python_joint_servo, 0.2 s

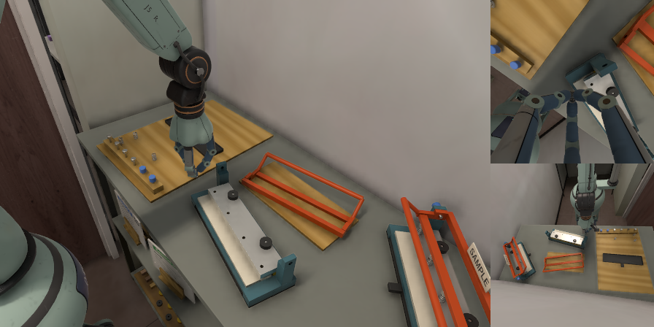R joints -3 18 123 -1 33 78, 390 20 119, 0 0 -100, 27 -96 0, 8, tips 0 -11 146, 10 5 147, -11 6 146. Torso joints 304. Base. Camera 97 -504 614, 50 59 -63, 77 -63 3
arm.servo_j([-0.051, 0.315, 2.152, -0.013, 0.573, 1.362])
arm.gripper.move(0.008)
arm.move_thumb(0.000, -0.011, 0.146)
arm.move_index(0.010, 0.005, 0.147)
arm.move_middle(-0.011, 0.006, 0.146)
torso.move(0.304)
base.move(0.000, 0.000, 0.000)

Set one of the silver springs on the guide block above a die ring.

arm.servo_j([0.058, 0.262, 2.216, -0.016, 0.574, 1.247])
arm.gripper.move(0.000)
arm.move_thumb(0.000, -0.006, 0.144)
arm.move_index(0.002, 0.001, 0.142)
arm.move_middle(-0.003, 0.002, 0.141)
